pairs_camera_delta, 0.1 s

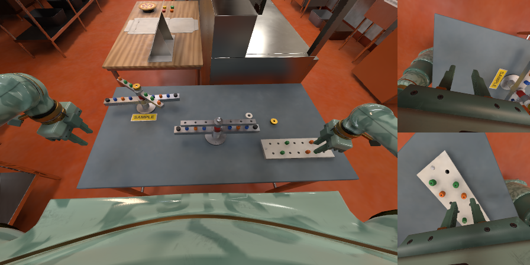R 510 60 588, 1 51 86, -32 82 -48, 30. L -404 15 490, 2 51 86, -4 -86 51, 39. Base. Camera 616, 0 -51 -86

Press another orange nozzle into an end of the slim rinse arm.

R: position x=+2 y=+0 z=+1 rotation rx=+0.0 ry=-0.1 rz=+0.1 | L: position x=+2 y=-1 z=+0 rotation rx=+0.0 ry=-0.1 rz=+0.1 | base forward=+0 left=+1 turn_left=+0.0
